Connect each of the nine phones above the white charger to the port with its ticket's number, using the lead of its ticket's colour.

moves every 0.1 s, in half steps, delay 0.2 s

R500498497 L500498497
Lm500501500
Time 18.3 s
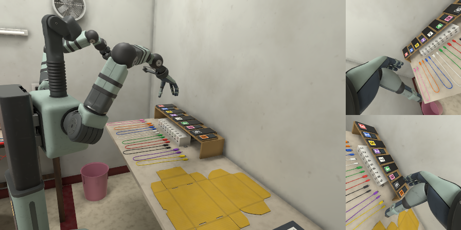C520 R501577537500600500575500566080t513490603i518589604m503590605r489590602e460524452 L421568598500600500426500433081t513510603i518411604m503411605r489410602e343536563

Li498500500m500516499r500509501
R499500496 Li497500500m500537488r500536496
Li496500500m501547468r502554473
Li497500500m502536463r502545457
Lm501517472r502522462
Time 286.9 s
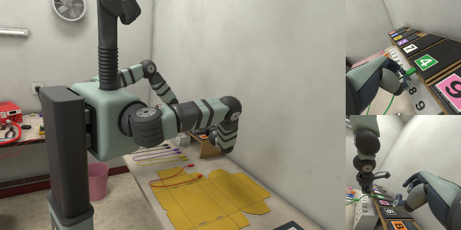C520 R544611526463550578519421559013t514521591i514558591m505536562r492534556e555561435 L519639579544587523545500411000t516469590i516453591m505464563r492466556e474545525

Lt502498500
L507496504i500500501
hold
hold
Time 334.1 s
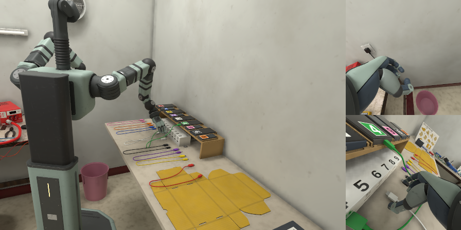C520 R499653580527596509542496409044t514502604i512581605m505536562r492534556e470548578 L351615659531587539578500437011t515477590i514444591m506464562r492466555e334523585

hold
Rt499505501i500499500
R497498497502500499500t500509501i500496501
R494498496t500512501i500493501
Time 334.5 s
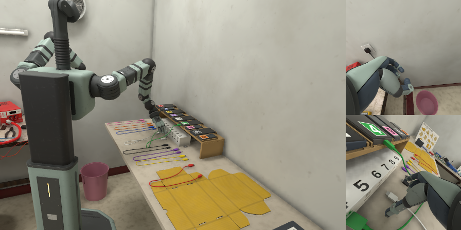C520 R499653580527596509542496409060t513490603i513588604m505536562r492534556e470548578 L351615659531587539578500437011t515477590i514444591m506464562r492466555e334523585

R492500496503500497500t500511500i500490501
R490502495502500495500t500508500i500489500
R487504494504500494500i500489500
R485504493504500494500i500489500
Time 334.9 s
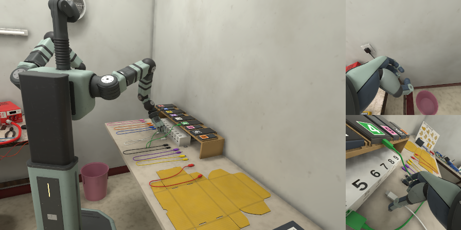C520 R498654580529595511542497409043t513502604i513579605m505536562r492534556e470548578 L351615659531587539578500437011t515477590i514444591m506464562r492466555e334523585

R484504491504500494500t500501498i500489500
R484504491506498494500t500504499i500489500
R485504493506498494500t500508500i500495500
R487504492504500492500t500510500i500496500
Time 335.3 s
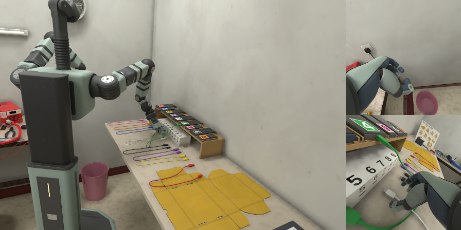C520 R496655579533593514542499409032t513507604i513566605m505536562r492534556e469549580 L351615659531587539578500437011t515477590i514444591m506464562r492466555e334523585

R487502494504500494500t500504500i500501500
R487502494504500494500t500505500i500494500m500500499r500500499
R490502495t500499500i500500501m499500500r500500499
R492502494503500497500t500503500i500498500r501500500
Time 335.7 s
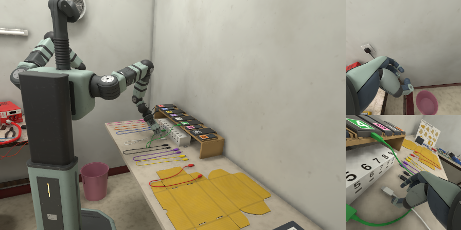C520 R493656578537591517543500410021t513515604i513561605m506536562r492534556e467551581 L351615659531587539578500437011t515477590i514444591m506464562r492466555e334523585

R494500496t500501500i500499500m500500501r500500501
R495500498501500497500t500510499i501489498m500500499r500500499
Rt500501500i500499500m501500500r499500500
hold
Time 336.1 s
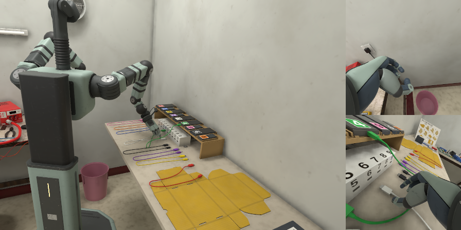C520 R492656577539590519543500410018t513517604i513559605m505536562r492534555e466552582 L351615659531587539578500437011t515477590i514444591m506464562r492466555e334523585

Rt500499501m500500501r500500501
Rt500501500
hold
hold
Rt500499500i500502500
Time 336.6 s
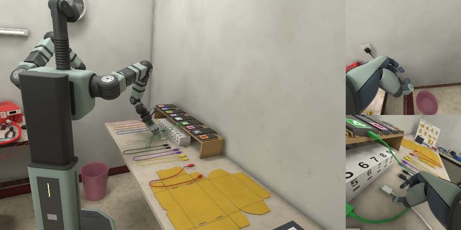C520 R492657577540590519543500410015t513519605i513558605m506536562r491534555e465552583 L351615659531587539578500437011t515477590i514444591m506464562r492466555e334523585

R502500499
R506502500
R509502501
R508502504
R507502502
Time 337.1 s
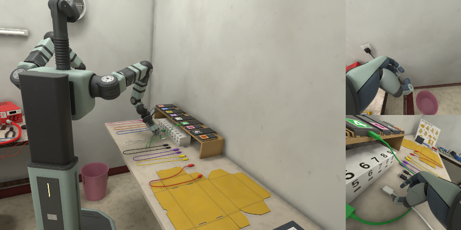C520 R493657577540590519543500410016t513519604i513560605m505536563r492534556e466553583 L351615659531587539578500437011t515477590i514444591m506464562r492466555e334523585

R507504502
R507504502
R507502502
R507502502500498500500
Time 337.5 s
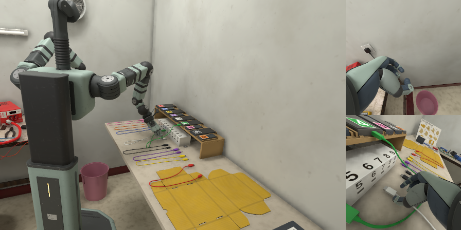C520 R495658578540590519543500410016t513519604i513560605m505536563r492534556e466554583 L351615659531587539578500437011t515477590i514444591m506464562r492466555e334523585

R507504502
R504506501
R502508499
R500508500
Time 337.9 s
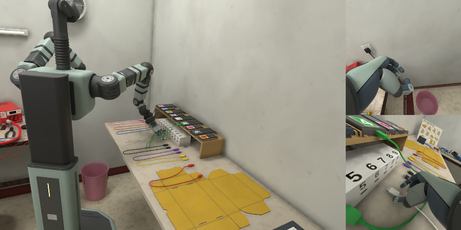C520 R497659579539590519543500410016t513519604i513560605m505536563r492534556e467554582 L351615659531587539578500437011t515477590i514444591m506464562r492466555e334523585

R498508501
R497506499
hold
R499502498
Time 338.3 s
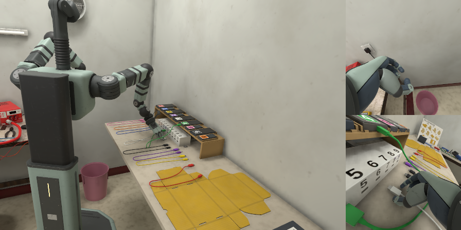C520 R497662579539590519543500410016t513519604i513560605m505536563r492534556e467556583 L351615659531587539578500437011t515477590i514444591m506464562r492466555e334523585

R499504498
R497504499
R497498499
Rt499500500
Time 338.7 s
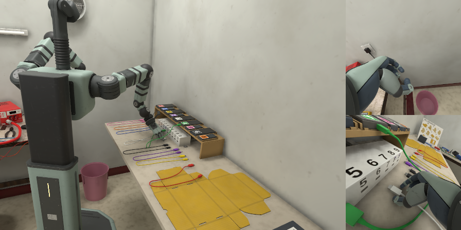C520 R497662579540590519544500410016t513519604i513560605m505536563r492534556e467557583 L351615659531587539578500437011t515477590i514444591m506464562r492466555e334523585

hold
hold
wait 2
R499498496500484500500t499500500
R501498496500468500500
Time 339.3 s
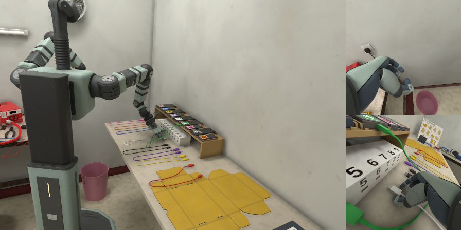C520 R497662579539590519544500410016t513519604i513560605m505536563r492534556e466557583 L351615659531587539578500437011t515477590i514444591m506464562r492466555e334523585

R501498496500462500500
R499498498500460500500
R499498498500460500500
R501498497502462499500
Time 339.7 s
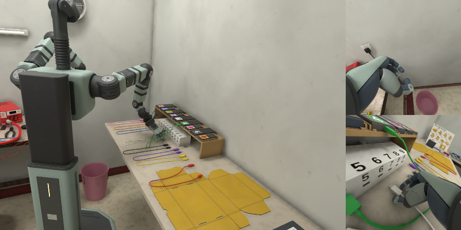C520 R497662579535590526560500420016t513519604i513560605m505536563r492534556e466556583 L351615659531587539578500437011t515477590i514444591m506464562r492466555e334523585

R501498497502462499500
R501498496500462500500
R501498496500462500500
R501498497500462500500
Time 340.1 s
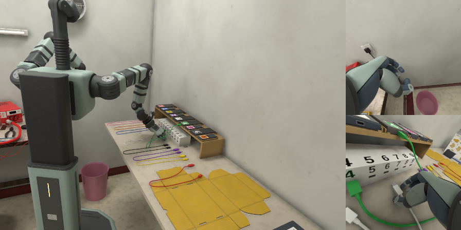C520 R498662580526590536581500441016t512519604i513560605m505536563r492534556e466556584 L351615659531587539578500437011t515477590i514444591m506464562r492466555e334523585

R501498497500460500500
R501498497500460500500
R501500497501462502500
R499500498501462502500
